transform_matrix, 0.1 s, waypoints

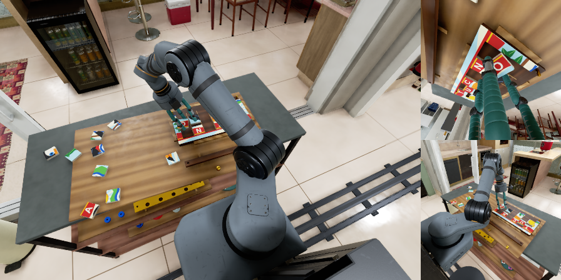R 575 11 84, -11 -33 -94, 31 88 -35, 58. Base. Camera 5 141 767, 52 -22 -82, -39 -92 0
matrix: -0.944 0.314 -0.106 0.575 0.331 0.884 -0.329 0.011 -0.009 -0.346 -0.938 0.084; gripper: 0.058
base: 0.000 0.000 0.000

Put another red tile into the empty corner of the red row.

matrix: -0.991 0.127 -0.039 0.573 0.133 0.927 -0.352 0.007 -0.008 -0.354 -0.935 0.081; gripper: 0.051
